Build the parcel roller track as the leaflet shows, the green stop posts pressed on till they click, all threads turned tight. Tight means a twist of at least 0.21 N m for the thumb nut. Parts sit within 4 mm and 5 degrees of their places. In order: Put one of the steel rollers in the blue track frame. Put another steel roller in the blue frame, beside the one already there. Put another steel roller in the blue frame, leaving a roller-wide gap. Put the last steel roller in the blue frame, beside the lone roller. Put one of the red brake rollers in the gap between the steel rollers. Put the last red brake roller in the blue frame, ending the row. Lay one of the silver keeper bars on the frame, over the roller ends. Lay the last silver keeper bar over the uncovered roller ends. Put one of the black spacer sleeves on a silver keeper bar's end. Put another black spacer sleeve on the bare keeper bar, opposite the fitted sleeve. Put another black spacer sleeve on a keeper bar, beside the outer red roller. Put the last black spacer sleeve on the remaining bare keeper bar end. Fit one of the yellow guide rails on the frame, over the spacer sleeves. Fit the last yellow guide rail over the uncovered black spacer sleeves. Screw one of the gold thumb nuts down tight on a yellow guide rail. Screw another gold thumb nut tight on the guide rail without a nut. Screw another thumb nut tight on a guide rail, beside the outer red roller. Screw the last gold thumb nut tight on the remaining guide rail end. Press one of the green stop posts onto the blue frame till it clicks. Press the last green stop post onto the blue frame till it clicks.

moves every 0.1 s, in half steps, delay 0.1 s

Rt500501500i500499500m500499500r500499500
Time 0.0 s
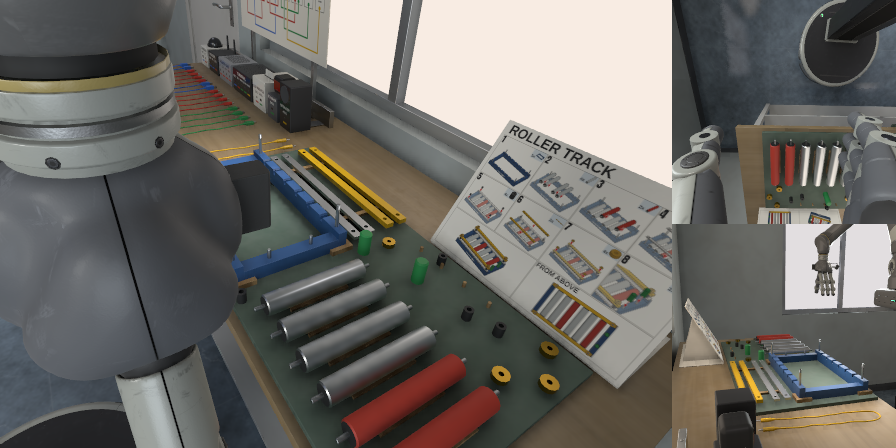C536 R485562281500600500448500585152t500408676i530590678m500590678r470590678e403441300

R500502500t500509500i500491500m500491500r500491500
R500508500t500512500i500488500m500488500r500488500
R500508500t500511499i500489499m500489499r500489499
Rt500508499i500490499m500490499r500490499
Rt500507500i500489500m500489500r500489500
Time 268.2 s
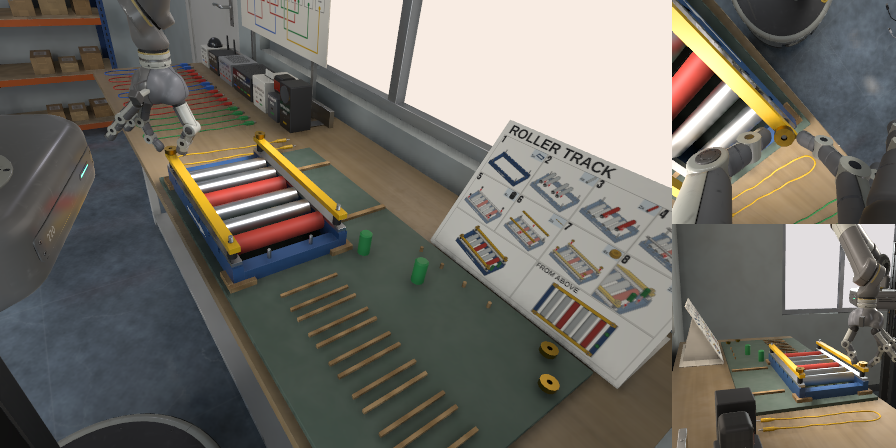C536 R416607461500600500400499510033t500471676i530625657m500527678r470623659e453474395

R500500500499402498500e524518501
R500500500500402500500
R500500500500428500500
R500500500500468500500
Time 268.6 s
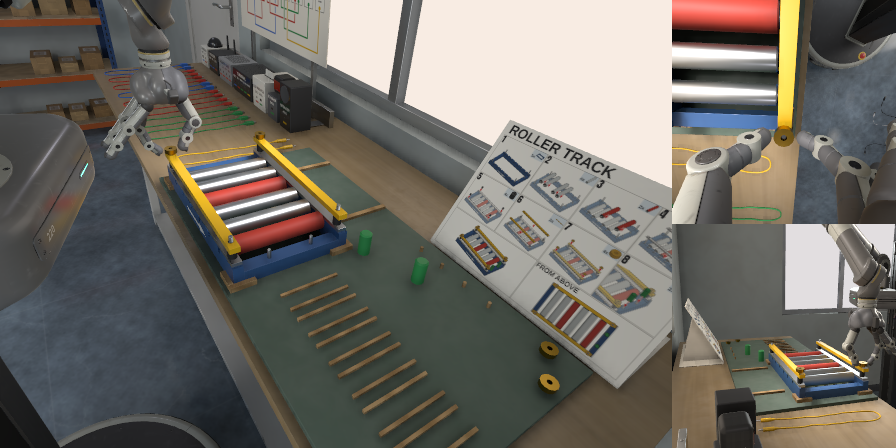C536 R416607461500600500420500440033t500471676i530625657m500527678r470623659e458478395

hold
hold
Rt500502500m500499500r500502498
R499498498500502500500t500506500m500495500
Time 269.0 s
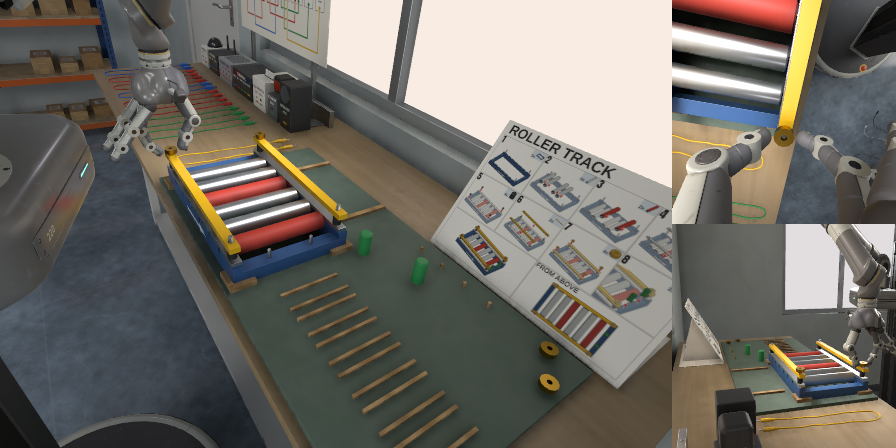C536 R416607461500600500425500434033t500471676i530625657m500527678r470623659e459478395

R499498498500504500500
Rt500506500m500495500r500502498
R500500500500506500500t500501500m500494500
R500500500500522500500t500502499m500499499
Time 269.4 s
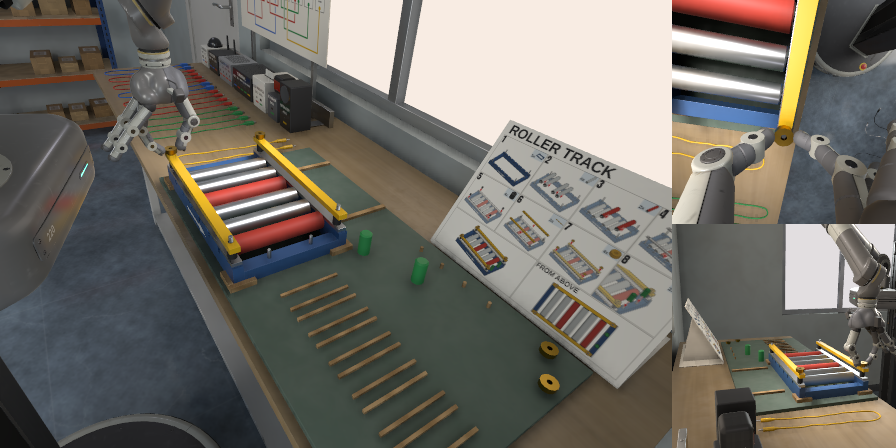C536 R416607461500600500423500436023t500476677i530625657m500522678r470622660e459478395

R499500498500542500500t500507498i500498502m500491497r500502498
R500500500500566500500t500513495i500493506m500484493r500498502
R502500499500588500500t500517494i500493506m500478491r500494505
R502500499500596500500t500516494i500492506r500492506
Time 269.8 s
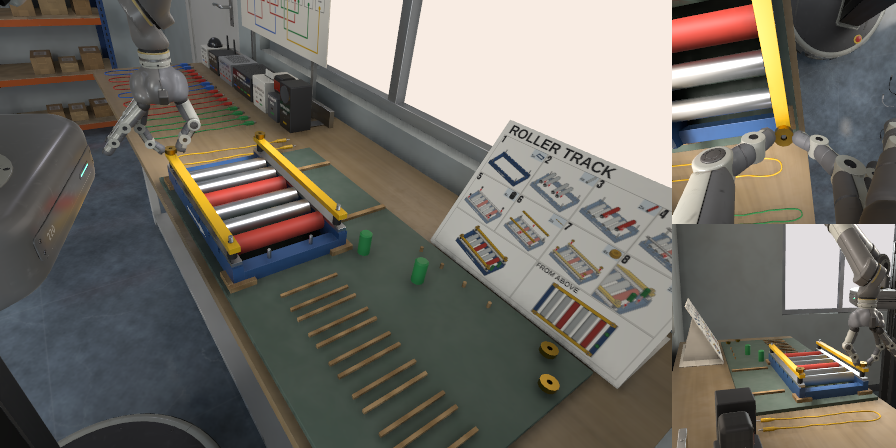C536 R416607461500600500404500472021t500477676i530621660m500521678r470620662e457477395

R499500498500598500500i500492506r500492506
R499498498500598500500i500492506r500494504e482488500
R499498498500598500500i500492505r500498501
R500500500500600500500i500492505
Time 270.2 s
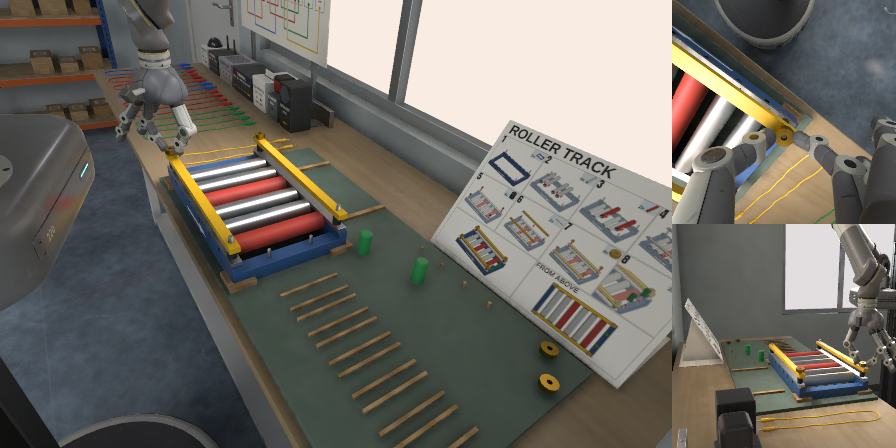C536 R416607461500600500411500545020t500478676i530611667m500521678r470607671e452474395

R500498500500600500500i500492505r500502498
R500498500500602500500i500492505
R500500500500602500500i500492504
R500498500502602499500
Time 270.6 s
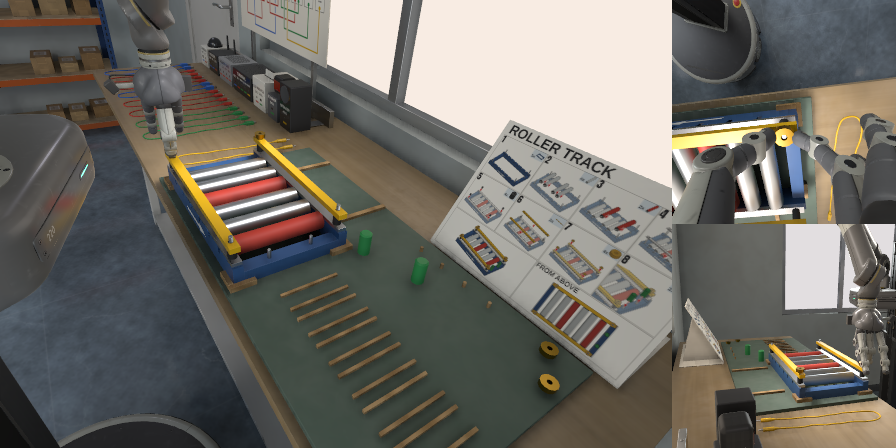C536 R416607461500600499469500595020t500478676i530602673m500521678r470602674e446470395

R502498499502604499500e476486499
R502498499501604502500i500497501
R502500499501602502500
R502498499500602500500
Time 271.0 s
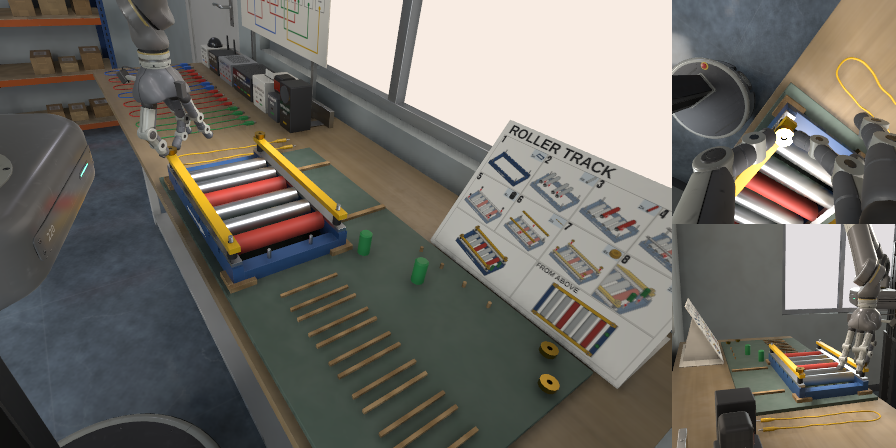C536 R416607461500600500547500588020t500478676i530596676m500521678r470602674e440467396

R500498500500602500500
R502498499500572500500
R502498499500528500500
R502500499500506500500
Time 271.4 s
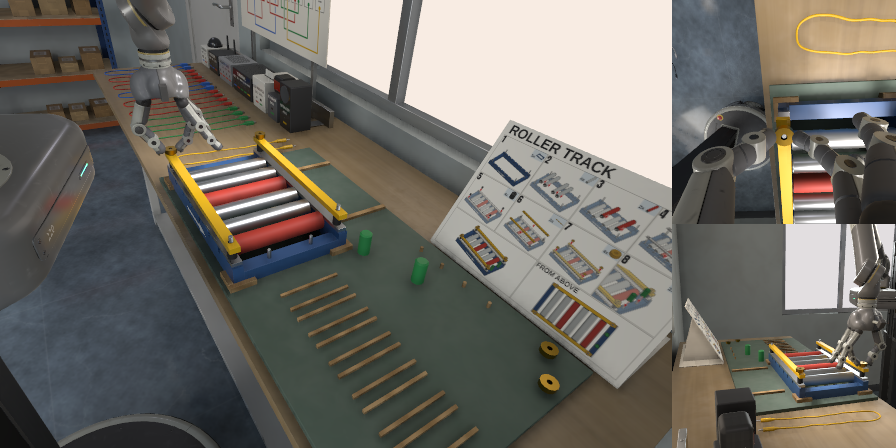C536 R416607461500600500589500546020t500478676i530595676m500521678r470602674e433465396

hold
Rt500513495m500480492r500506497
Rt500506498m500491497r500503499
R502498499500498500500t500499500m500501500r500499500
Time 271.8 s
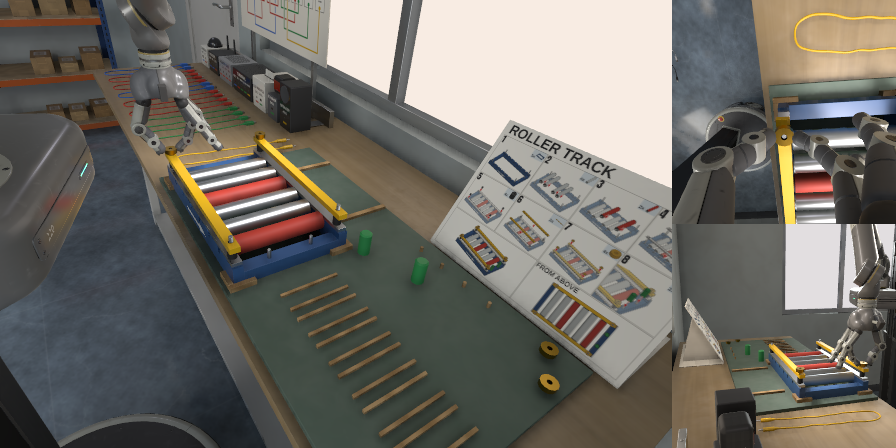C536 R416607461500600500589500545020t500477676i530595676m500521678r470604673e433465396

Rt500498500m500502500r500497502
R499500498500496500500t500498500m500503500
R499502498500472500500t500497500m500503500
R500506500500438500500i500505497r500506496
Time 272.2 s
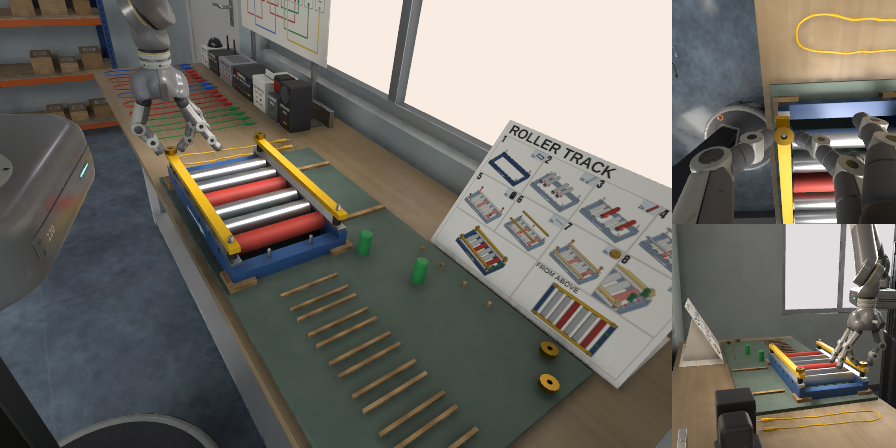C536 R416607461500600500587500550026t500475676i530595676m500524678r470601675e433465396

R500508500500418500500i500511494r500509494
R500506500500414500500i500516491r500515489
R500504500500440500500i500515491r500513491
R500502500500476500500i500516489r500517487
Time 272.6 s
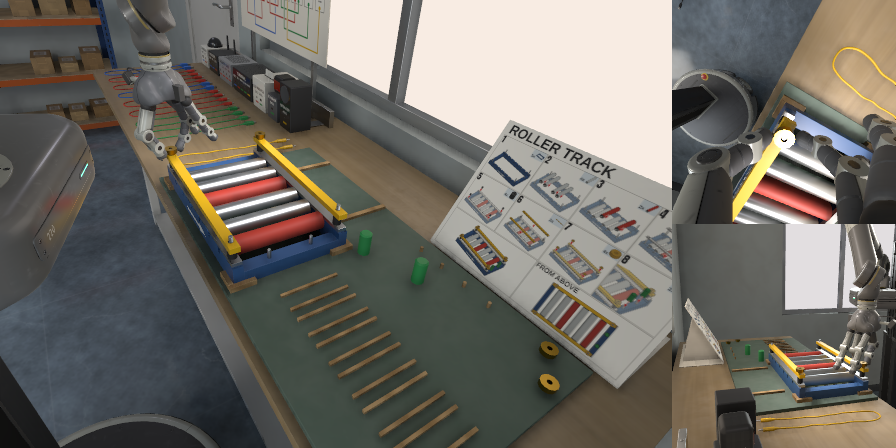C536 R416608461500600500544500590030t500472676i530608669m500526678r470608670e438468396

Ri500513491
Ri500509493
Rt500503500i500505496m500498500r500507494
Rt500506500m500495500
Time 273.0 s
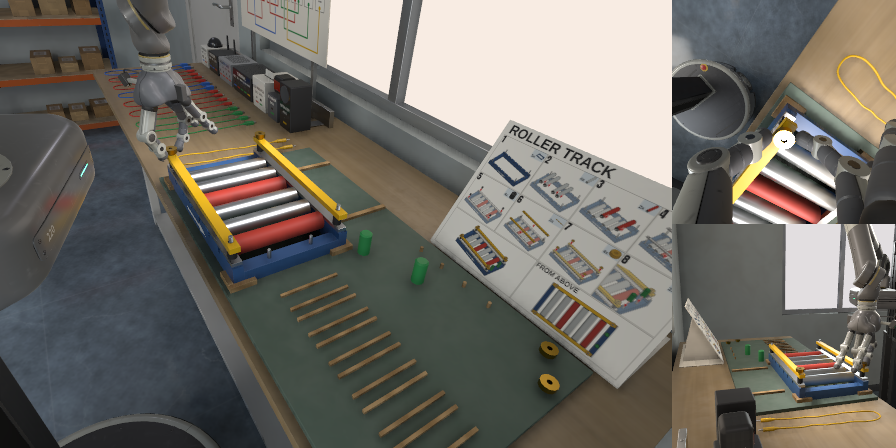C536 R416608461500600500540500592030t500472676i530623659m500526678r470620661e439468396

hold
Rt500501500m500499500
R500500500500502500500t500507497i500500499m500490496r500499500
R500500500500504500500t500515494i500496503m500477491r500496504
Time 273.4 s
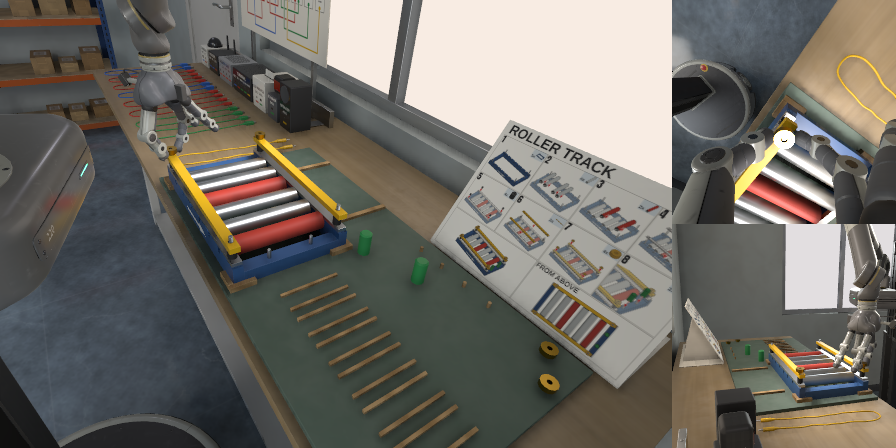C536 R416608461500600500540500592025t500475677i530624658m500524678r470624657e439468396

R500500500500508500500t500523490i500493506m500467484r500493506
R500498500500520500500i500493505m500467484r500492506
R500498500500536500500t500523490i500494504m500467484r500492506
R500498500500546500500i500495503m500467485r500492506
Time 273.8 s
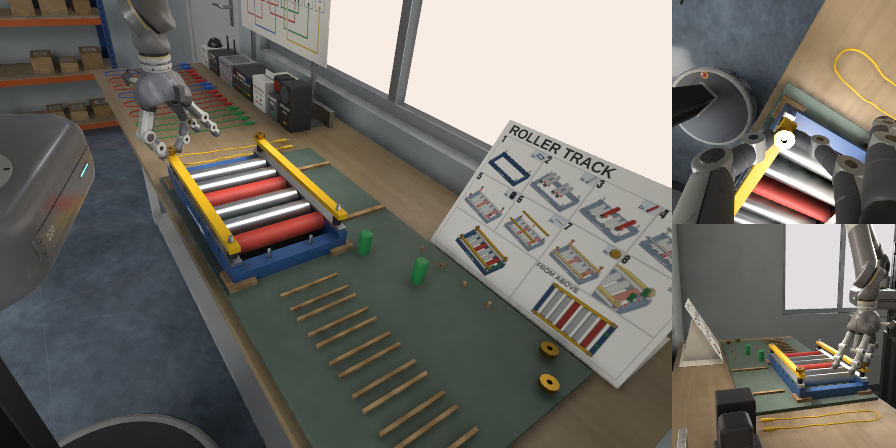C536 R416609461500600500551500586021t500477676i530612667m500522677r470616664e438468397

R500498500500550500500i500499501r500492505
R497498503502548499500r500492505
R497498503502548499500i500503498r500492505
R498498501500548500500r500492505e492496499
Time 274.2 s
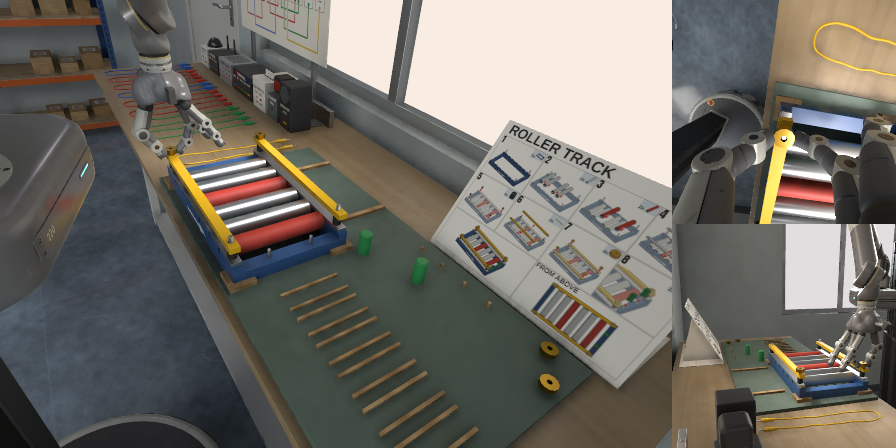C536 R416609461500600500578500562019t500478675i530607671m500520677r470607670e434467397

R498498501500548500500r500492504
R500498500500548500500
R500498500500548500500
R500498500500548500500r500496501
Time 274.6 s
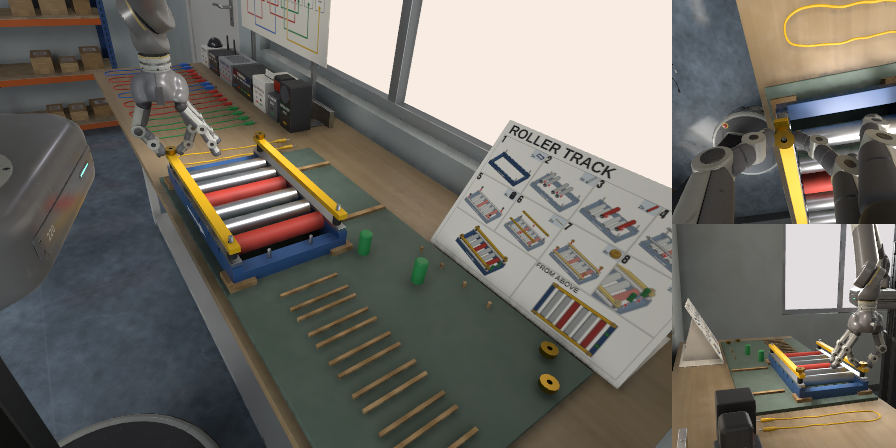C536 R416609461500600500595500530020t500478675i530605672m500520677r470598675e431466397

R502498499500548500500
R502498499500536500500
hold
hold
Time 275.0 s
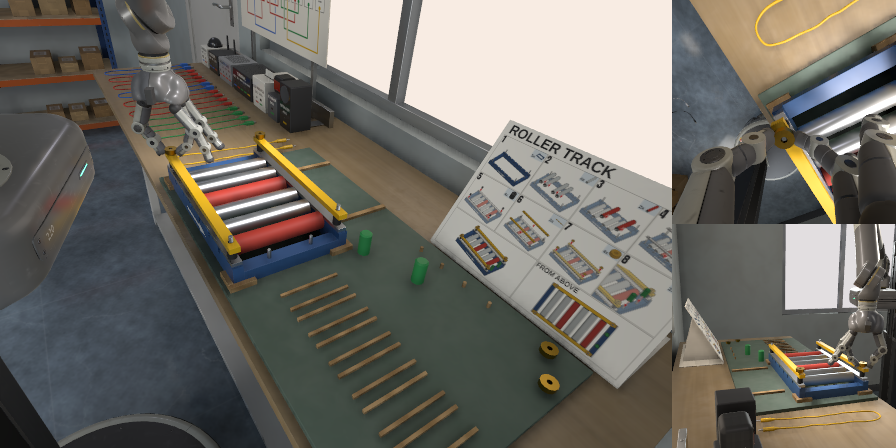C536 R416609461500600500600500502020t500477675i530605672m500521677r470594676e428465397

R500500500500500500500
hold
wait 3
R502500499500504500500t500519493m500472488
R502500499500506500500t500508497i500501499m500488496
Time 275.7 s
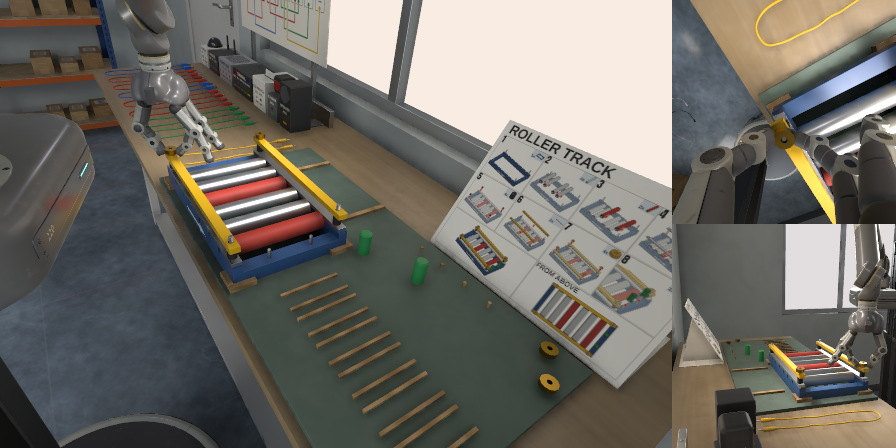C536 R416609461500600500600500503020t500477675i530605672m500521677r470594676e428465397

Rt500499500i500501500m500501500
Rt500498500i500501500m500502500
R500500500t500497500m500502500
Rt500497500m500503500
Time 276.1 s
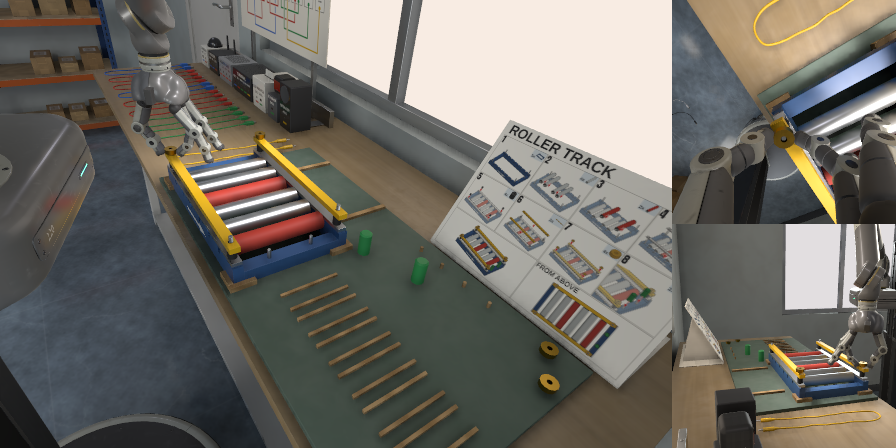C536 R416609461500600500600500501024t500475676i530605672m500523678r470594676e428465397

Rt500494500i500508495m500506500r500512494
Ri500507495r500517491
Ri500513490r500521488
Ri500509494r500515491
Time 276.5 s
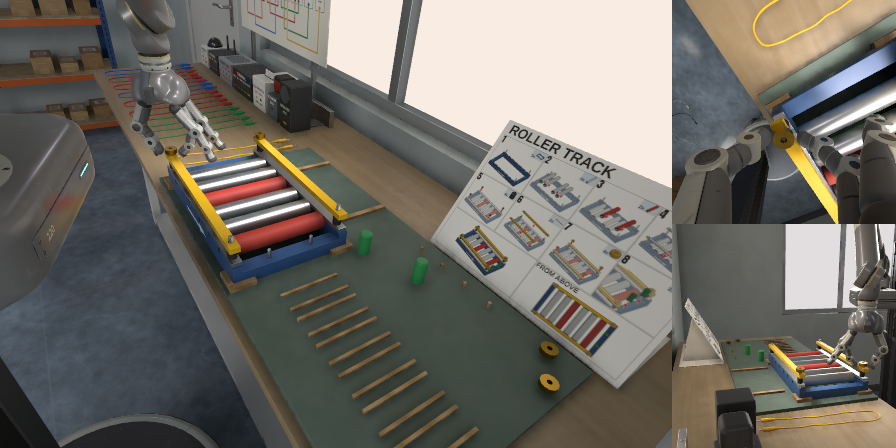C536 R416609461500600500600500501034t500470676i530609670m500528678r470604671e428465397

R500488500i500508494r500512491
R500472500i500511491r500508493
R508460494
R521454485500498500500i500506494r500503497
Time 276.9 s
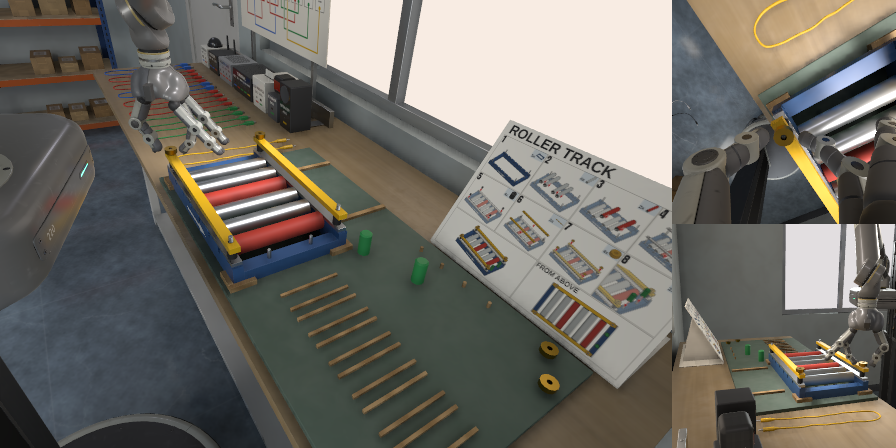C536 R416606461500600500600500501037t500469676i530618663m500529678r470619662e428463396

R548460473500494500500
R573474456498488501500i500502498r500503497
R591490446498480501500i500503497r500507494
R598500443500472500500i500503497
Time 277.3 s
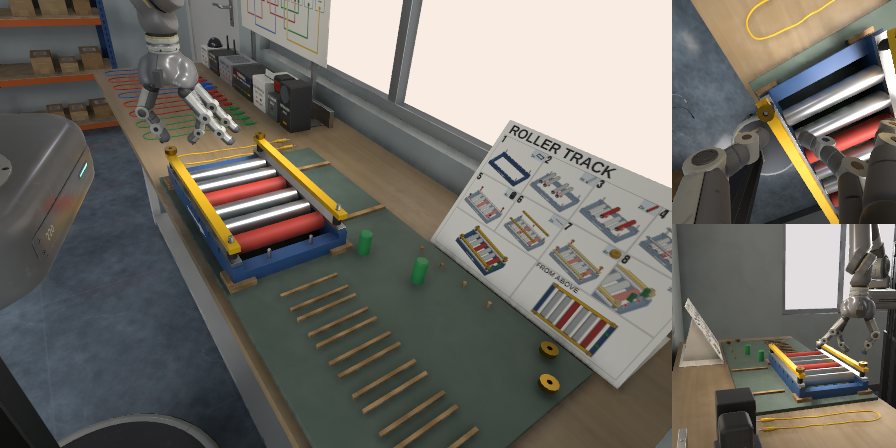C536 R426598455500600500600500506037t500468676i530620661m500529678r470617663e432457387

R600504441500468500500i500505496r500508493
R600506441498466501500r500503497
R600506441497464500500i500505496
R600506441499464498500i500504497
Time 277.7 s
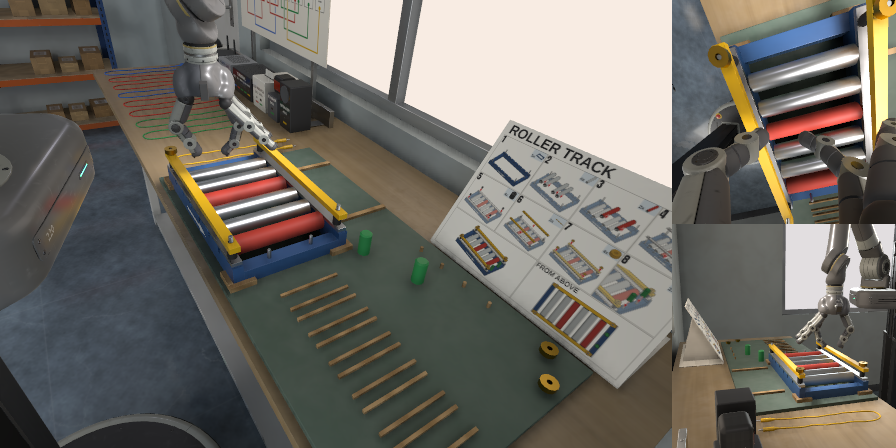C536 R448598442500600500596500530037t500468676i530622660m500529678r470625657e445454378

R599506440500464500500i500502498
R599506440500464500500
R600506441500464500500
R600506441499464498500i500502498
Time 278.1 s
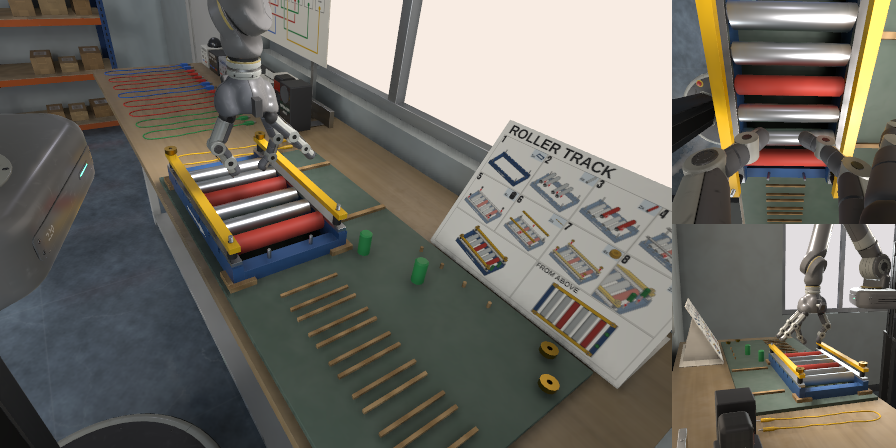C536 R470599429500600500583500555037t500468676i530624658m500529678r470624657e456453369

R600506441499464498500e555512451
R598506443500464500500
R599506440500464500500
R600506441500464500500
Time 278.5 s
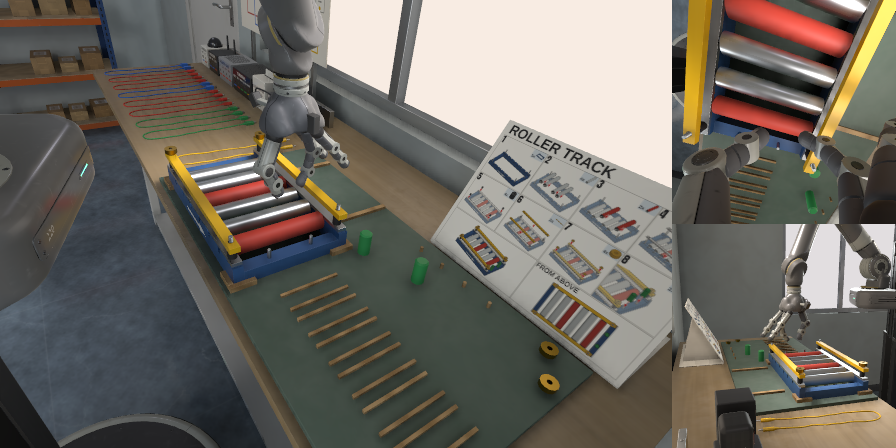C536 R492601416500600500564500577037t500468676i530623659m500529678r470624657e469456357

R598506443499464498500
R600506441499464498500
R600506441500464500500
R599506440500464500500
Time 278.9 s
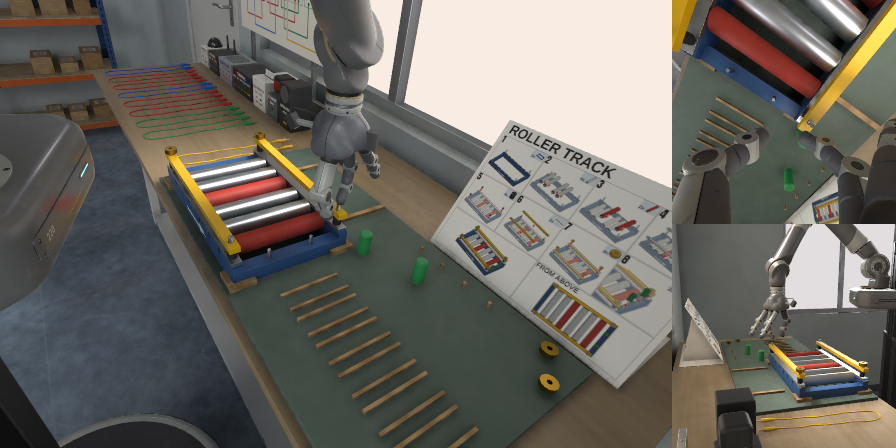C536 R514602403500600500540500592037t500468676i530623659m500529678r470624657e479460346

R599506440499464498500
R600506441499464498500
R598506443502464499500
R598506443502464499500
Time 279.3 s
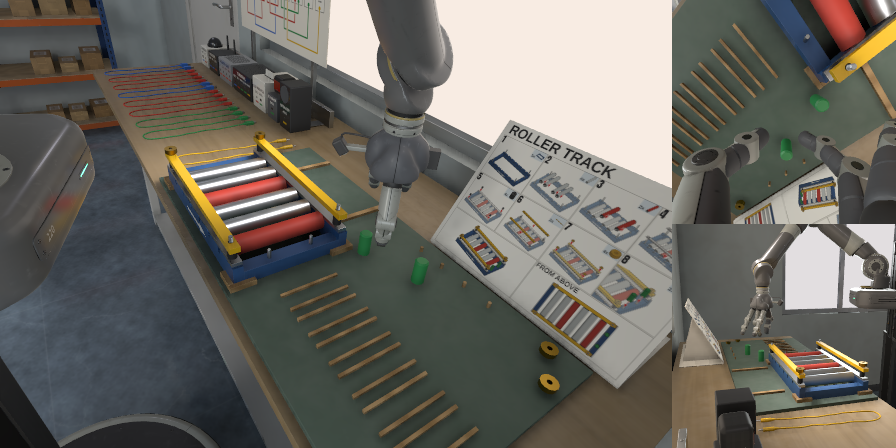C536 R536604390499600500513500599037t500468676i530623659m500529678r470624657e488468336

R600506441499464498500
R600506441499464498500
R598508443499464498500
R600508441500464497500
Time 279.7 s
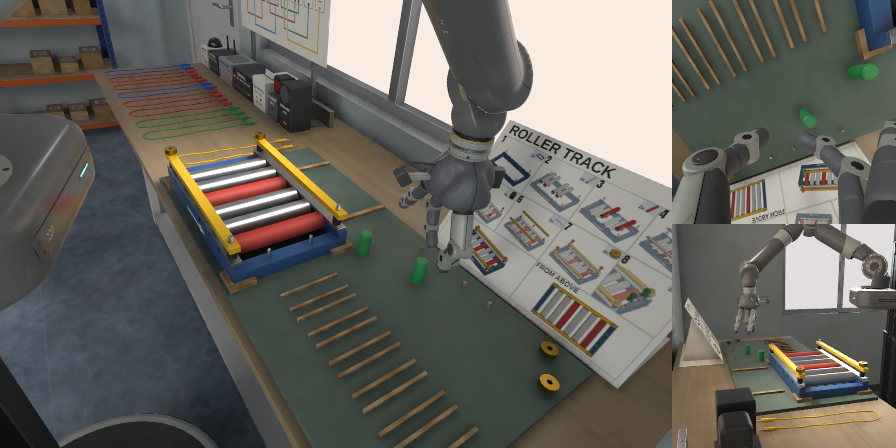C536 R556605378499600500488500599037t500468676i530623659m500529678r470624657e496478327

R600506441502464499500
R600506441499464498500
R597508444499468498500
R592510448499476498500
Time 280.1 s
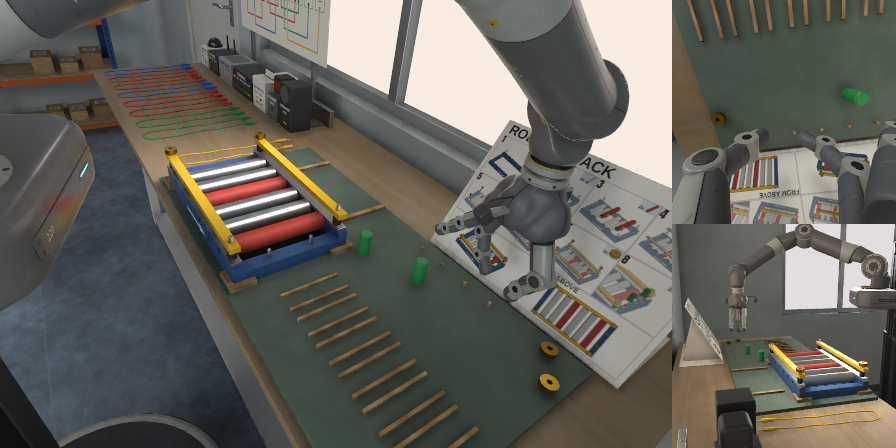C536 R581606364499600500458499591037t500468676i530623659m500529678r470624657e503492323

R582514451500482497500
R571522460500488497500
R552528472
R525534486
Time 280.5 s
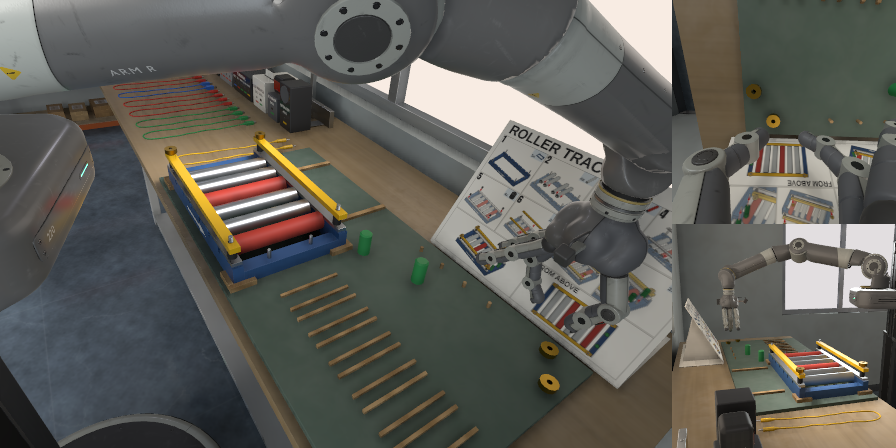C536 R599610353499600501445499583037t500468676i530623659m500529678r470624657e509511325

R507528496
R502512499
R501502502
hold
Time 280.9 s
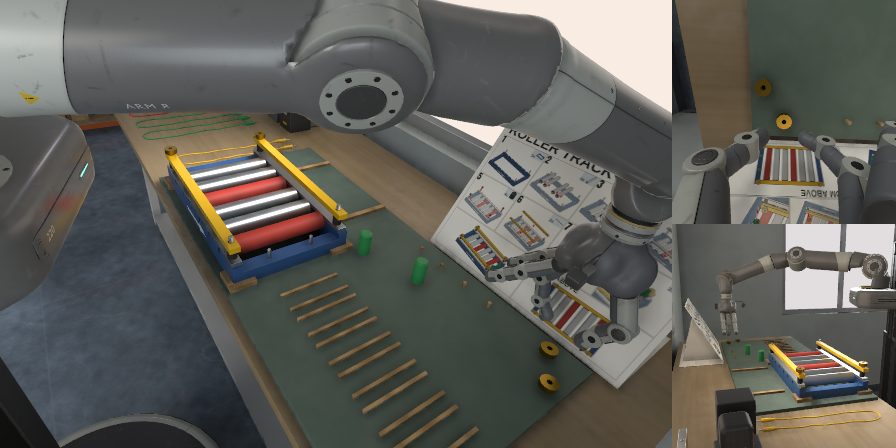C536 R602615351500600500445499583038t500468676i530623659m500529678r470624657e510519328

hold
hold
R499520498
R497542500
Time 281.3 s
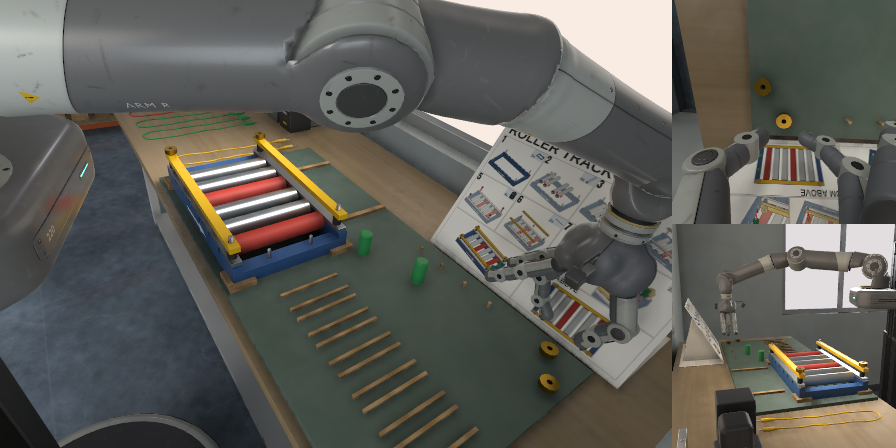C536 R602615351500600500445500583038t500468676i530623659m500529678r470624657e510519328

R498550501
R500544500
R500534500
R500524500
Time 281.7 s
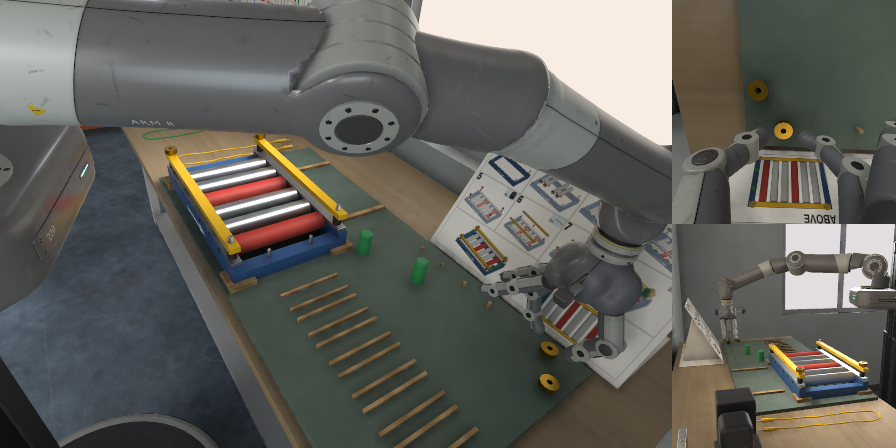C536 R602624351500600500445500583038t500468676i530623659m500529678r470624657e510525329

R501514502
hold
hold
hold
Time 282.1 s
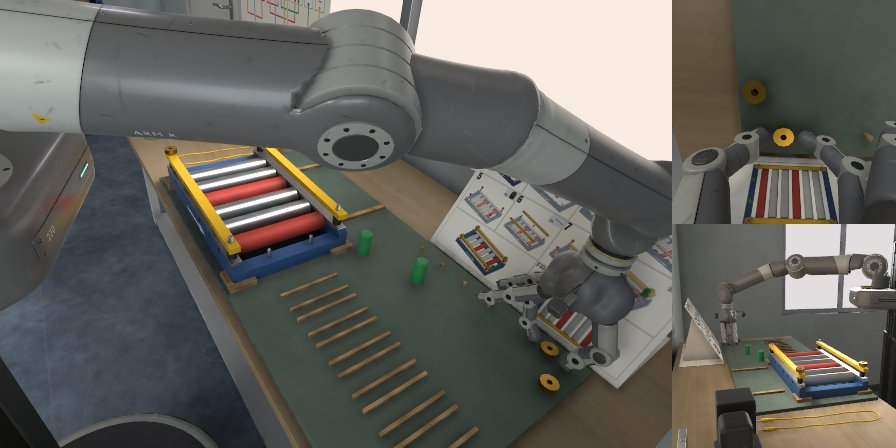C536 R602628351500600500445500583038t500468676i530623659m500529678r470624657e510528329

Rt500505500i500502498m500496500
R500502500
Rt500505500m500496500
Rt500505500m500496500
Rt500505500m500496500
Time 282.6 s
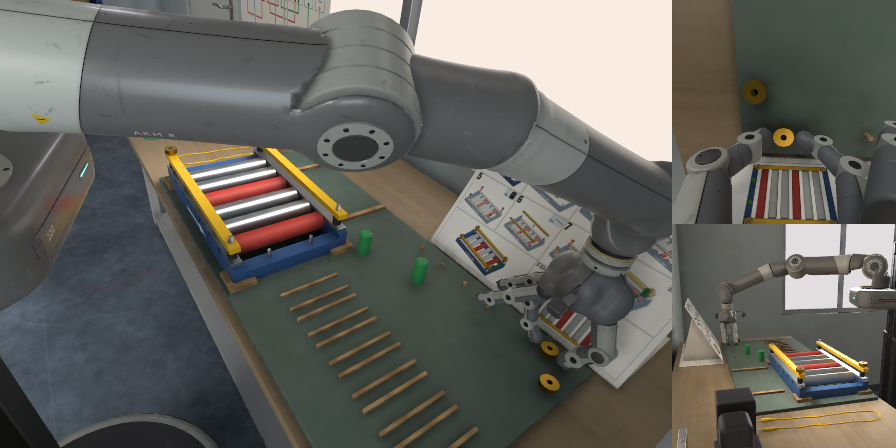C536 R602629351500600500445500583030t500473676i530622659m500526678r470624657e510529329

Rt500505500m500496500
Rt500499500m500499500
Rt500504499i500501499m500493498r500498502
Rt500509497i500498502m500485495r500493506
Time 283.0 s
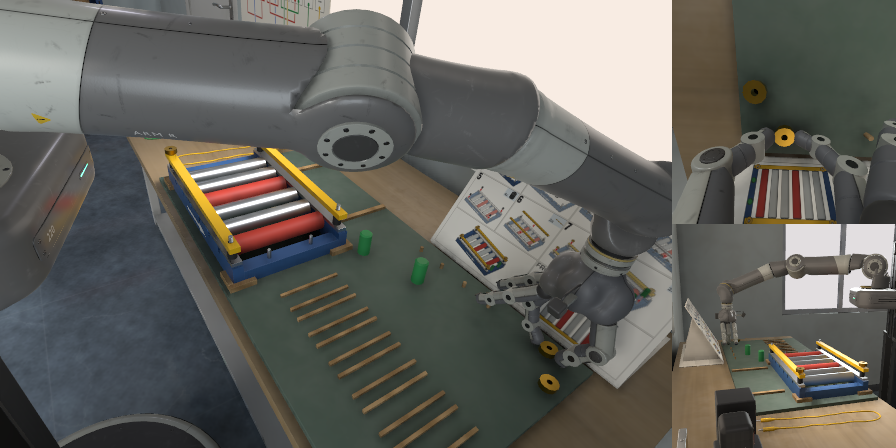C536 R602629351500600500445500583024t500476676i530622659m500523678r470624657e510529329

Rt500514495i500494505m500480492r500493506
R500496500i500492506r500492506
R498484501t500514495i500492506m500481493r500492506
R493468504500498500500i500494504r500492506
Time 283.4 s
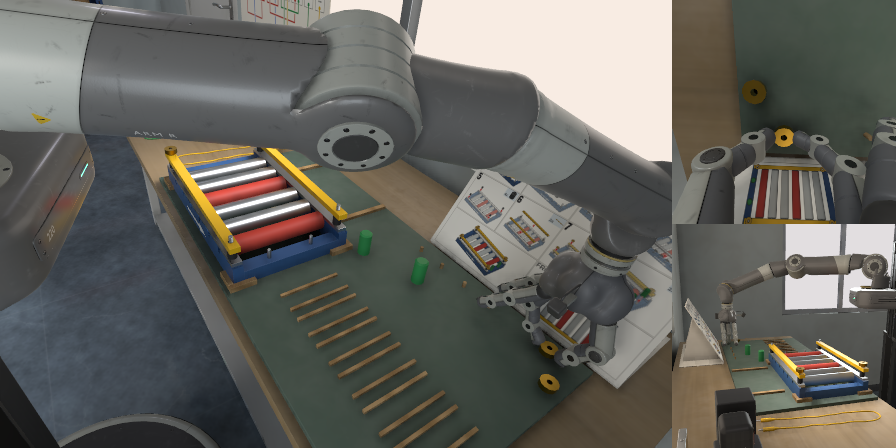C536 R602629351500600500445500583021t500477676i530615665m500521677r470617663e510528329

R476460518500496500500i500498501r500492505e498438476
R455462533500492500500r500492505
R437466543500482500500i500503498r500492505
R426470552500470500500r500492505
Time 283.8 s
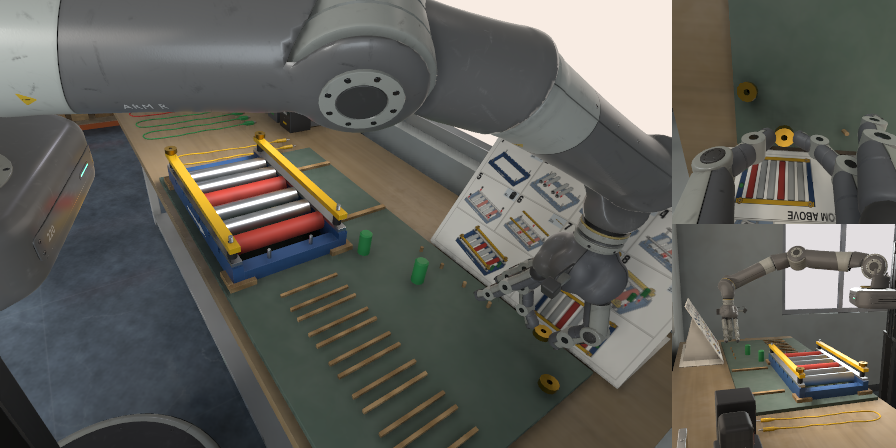C536 R597621355500600500442500581020t500477676i530604673m500521677r470607670e510515325

R419472559501460502500
R411474565500454503500
R405474567500450503500
R404476569500450503500
